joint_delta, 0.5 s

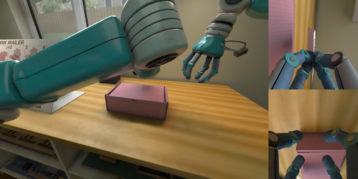R joints 66 53 -47 95 86 -90 -68, 512 -211 139, 5 23 -97, -51 84 17, 44, tips 0 -29 123, 28 0 123, 0 29 123, -28 0 123. L joints 59 8 -61 105 -11 -99 -65, 510 -34 167, 92 -5 -39, 32 68 66, 0, tips 0 6 123, 6 0 123, 0 -7 123, -6 0 122. Torso joints 355. Base. Head 0 24. Camera 170 0 240, 91 0 -41, 0 -100 0

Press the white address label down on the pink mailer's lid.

R602359419382450427546501t500500500i500500500m500500500r500500500 L458507462492467524534501t500487492i481498487m499516490r520499486 B500500500
